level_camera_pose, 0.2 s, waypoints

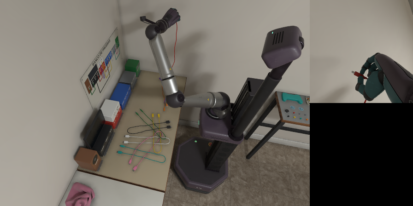R 105 529 1053, 34 60 72, 51 -76 39, 0, tips 18 34 106, 19 54 108, 7 45 63, -11 43 56, -22 42 51. Base. Camera 1220, 0 78 63, 100 0 0
R526632513534560572551424539000t500500500i500500500m500500500r500500500l500500500 B500500500

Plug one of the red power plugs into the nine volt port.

R526619513534560572551424539000t500507497i501493496m500499500
